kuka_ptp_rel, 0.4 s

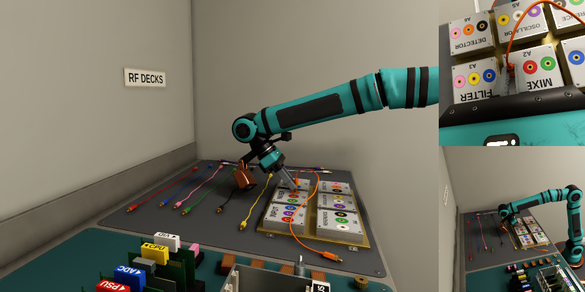R joints 9 11 97 -6 111 -10, 605 -112 55, -64 0 -77, -1 100 1, 12. Base. Camera 520 740 342, 35 -92 -19, -93 -35 -1

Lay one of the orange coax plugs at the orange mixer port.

PTP_REL {A1 0.03, A2 -0.18, A3 -0.42, A4 -0.02, A5 0.47, A6 -0.14}
GRIP(27.4)
